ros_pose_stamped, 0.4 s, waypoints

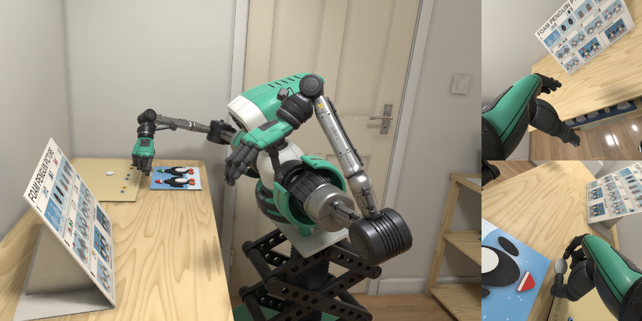R 499 -325 51, 1 0 -100, 19 98 1, 18, tips 17 24 106, 17 70 107, 7 44 66, -10 42 59, -21 41 53. L 339 330 273, 1 0 -100, -100 1 -1, 96, tips 15 12 123, 21 -106 124, 4 -106 125, -13 -107 122, -28 -104 102. Base. Camera 648 1100 561, -32 -90 -29, -95 31 7
right_pose: {position: {x: 0.4993, y: -0.3249, z: 0.0514}, orientation: {x: 0.094, y: 0.996, z: 0.003, w: 0.004}}
right_gripper: {position: 0.0180}
right_thumb: {thumb_x: 0.0173, thumb_y: 0.0240, thumb_z: 0.1061}
right_index: {index_x: 0.0171, index_y: 0.0702, index_z: 0.1072}
right_middle: {middle_x: 0.0066, middle_y: 0.0440, middle_z: 0.0659}
right_ring: {ring_x: -0.0101, ring_y: 0.0420, ring_z: 0.0589}
right_little: {little_x: -0.0215, little_y: 0.0407, little_z: 0.0534}
left_pose: {position: {x: 0.3387, y: 0.3305, z: 0.2725}, orientation: {x: -0.705, y: 0.709, z: -0.004, w: 0.003}}
left_gripper: {position: 0.0960}
left_thumb: {thumb_x: 0.0151, thumb_y: 0.0120, thumb_z: 0.1231}
left_index: {index_x: 0.0211, index_y: -0.1057, index_z: 0.1242}
left_middle: {middle_x: 0.0040, middle_y: -0.1062, middle_z: 0.1253}
left_ring: {ring_x: -0.0125, ring_y: -0.1069, ring_z: 0.1215}
left_little: {little_x: -0.0281, little_y: -0.1044, little_z: 0.1022}
base: {forward: 0.0000, left: 0.0000, turn_left: 0.000}

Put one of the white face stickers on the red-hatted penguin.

right_pose: {position: {x: 0.4207, y: -0.3520, z: 0.0389}, orientation: {x: 0.093, y: 0.996, z: 0.005, w: -0.001}}
right_gripper: {position: 0.0033}
right_thumb: {thumb_x: 0.0172, thumb_y: 0.0275, thumb_z: 0.1050}
right_index: {index_x: 0.0172, index_y: 0.0673, index_z: 0.1062}
right_middle: {middle_x: 0.0066, middle_y: 0.0450, middle_z: 0.0643}
right_ring: {ring_x: -0.0101, ring_y: 0.0424, ring_z: 0.0579}
right_little: {little_x: -0.0217, little_y: 0.0417, little_z: 0.0517}
left_pose: {position: {x: 0.3385, y: 0.3305, z: 0.2726}, orientation: {x: -0.705, y: 0.709, z: -0.004, w: 0.003}}
base: {forward: -0.0001, left: 0.0002, turn_left: 0.000}
